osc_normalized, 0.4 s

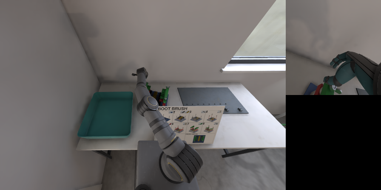R 717 142 149, 13 3 -99, 91 -41 11, 37, tips 13 14 104, 20 63 105, 6 65 105. Base. Head 0 50. Camera 17 160 748, 64 0 -77, 0 -100 0

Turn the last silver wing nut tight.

[0.041, -0.197, 0.003, -0.002, -0.019, 0.003, 0.07, 0.000, 0.000, 0.000, -0.003, -0.006, 0.005, 0.000, 0.000, 0.000, 0.000, 0.000, 0.000, 0.000, 0.000]
